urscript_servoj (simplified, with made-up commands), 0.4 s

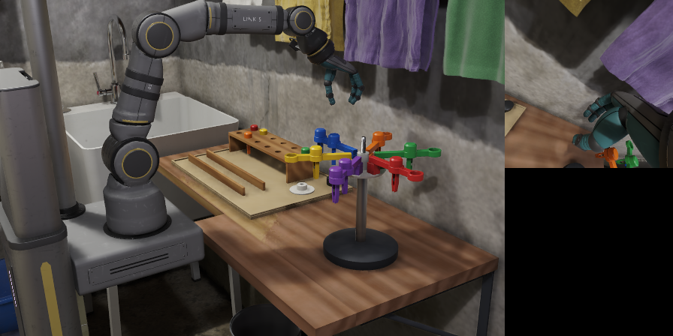R joints 3 10 -8 86 -7 47 13, 552 -90 292, 2 0 -100, 94 -35 2, 33, tips 12 17 104, 18 62 105, 4 62 105. Torso joints 502. Base. Camera -302 -1188 632, 45 82 -34, 87 -49 -3
servoj([0.0516, 0.1750, -0.1321, 1.4957, -0.1151, 0.8228, 0.2342])
rq_move(150)
set_thumb([0.012, 0.017, 0.104])
set_index([0.018, 0.062, 0.105])
set_middle([0.004, 0.062, 0.105])
set_torso([0.502])
set_base([0.000, 0.000, 0.0000])

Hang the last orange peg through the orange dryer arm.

servoj([-0.1061, 0.1586, -0.0427, 1.5887, -0.2131, 0.7657, 0.3708])
set_thumb([0.013, 0.016, 0.104])
set_middle([0.003, 0.063, 0.105])
